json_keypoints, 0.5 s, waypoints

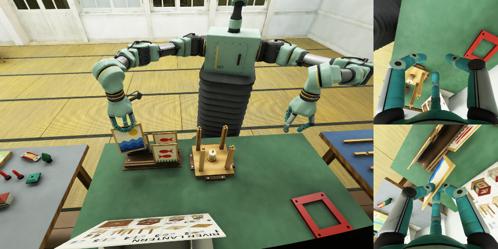R 636 -361 276, 0 -1 -100, 85 53 0, 0, tips 0 -9 146, 6 4 145, -5 4 146. L 431 310 250, 0 -1 -100, 22 98 0, 45, tips 0 31 146, 26 -15 146, -26 -15 147. Base. Camera 1071 6 763, -72 -18 -67, -25 97 0
{"right": {"points": [635.7, -360.0, 396.5, 627.2, -366.0, 276.5, 644.2, -355.5, 276.5], "thumb": [0.0, -9.1, 146.2], "index": [5.7, 4.3, 145.1], "middle": [-4.6, 4.1, 145.5]}, "left": {"points": [430.6, 310.9, 370.1, 438.0, 342.0, 250.0, 423.6, 278.4, 250.3], "thumb": [0.0, 31.0, 146.2], "index": [26.4, -14.9, 146.4], "middle": [-26.4, -15.5, 146.5]}, "base": [0.0, 0.0, 0.000]}

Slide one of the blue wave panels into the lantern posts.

{"right": {"points": [604.6, -271.6, 481.1, 593.5, -288.6, 361.3, 616.5, -257.7, 361.0], "thumb": [0.0, 11.7, 133.4], "index": [-17.1, -10.2, 126.6], "middle": [18.0, -10.7, 125.5]}, "left": {"points": [430.6, 311.0, 370.0, 438.1, 342.3, 249.9, 423.6, 278.4, 250.2], "thumb": [0.0, 31.1, 146.2], "index": [26.4, -14.6, 145.9], "middle": [-26.5, -15.5, 146.5]}, "base": [-0.1, 0.0, 0.000]}
